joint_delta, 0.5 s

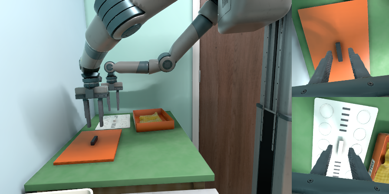R joints 41 8 -21 56 20 -92 86, 708 -227 80, 0 0 -100, -96 -28 0, 42. L joints 61 16 -87 65 66 -74 -25, 667 95 88, 0 0 -100, -97 -23 0, 42. Torso joints 945. Base. Camera 310 741 313, 19 -97 -16, -98 -18 -4

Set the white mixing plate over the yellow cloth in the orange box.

R501500500499500499500500 L504497499486505503490500 B500500500
